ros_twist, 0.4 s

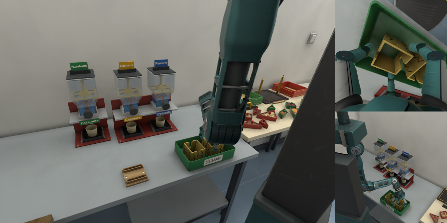R 219 -265 62, 0 0 -100, 38 93 0, 91, tips 0 -53 152, 47 27 152, -47 27 152. Base. Camera -94 402 611, 60 -64 -49, -71 -70 4

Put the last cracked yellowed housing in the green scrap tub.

twist: {linear: {x: 0.000, y: 0.000, z: 0.068}, angular: {x: 0.00, y: 0.00, z: 0.00}}
gripper: {position: 0.098}
thumb: {thumb_x: 0.000, thumb_y: -0.016, thumb_z: 0.000}
index: {index_x: 0.013, index_y: 0.006, index_z: 0.000}
middle: {middle_x: -0.010, middle_y: 0.007, middle_z: 0.000}
cmd_vel: {linear: {x: 0.000, y: 0.000}, angular: {z: 0.000}}
